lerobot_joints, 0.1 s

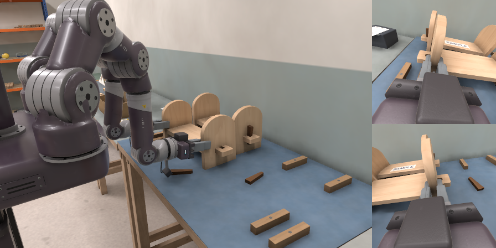R joints -36 37 74 71 36 -83 0, 487 -35 92, 99 0 -15, 1 -100 3, 18. L joints 14 38 75 79 -13 -95 -3, 483 242 91, 99 1 -12, 1 -100 0, 18. Torso joints 758. Base. Camera -19 -761 476, 49 81 -33, 85 -53 -5
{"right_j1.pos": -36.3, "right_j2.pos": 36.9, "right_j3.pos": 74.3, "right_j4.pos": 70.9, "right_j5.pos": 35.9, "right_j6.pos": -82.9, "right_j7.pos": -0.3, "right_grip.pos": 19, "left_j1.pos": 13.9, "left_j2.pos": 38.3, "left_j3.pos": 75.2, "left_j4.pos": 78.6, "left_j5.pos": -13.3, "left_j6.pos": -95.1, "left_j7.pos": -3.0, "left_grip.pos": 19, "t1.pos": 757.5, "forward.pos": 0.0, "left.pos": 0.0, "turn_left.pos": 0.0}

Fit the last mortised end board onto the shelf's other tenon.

{"right_j1.pos": -36.2, "right_j2.pos": 36.9, "right_j3.pos": 74.2, "right_j4.pos": 70.8, "right_j5.pos": 35.1, "right_j6.pos": -82.1, "right_j7.pos": 0.2, "right_grip.pos": 42, "left_j1.pos": 13.9, "left_j2.pos": 37.9, "left_j3.pos": 75.1, "left_j4.pos": 79.1, "left_j5.pos": -14.3, "left_j6.pos": -94.6, "left_j7.pos": -2.8, "left_grip.pos": 42, "t1.pos": 757.1, "forward.pos": 0.0, "left.pos": -0.1, "turn_left.pos": 0.0}
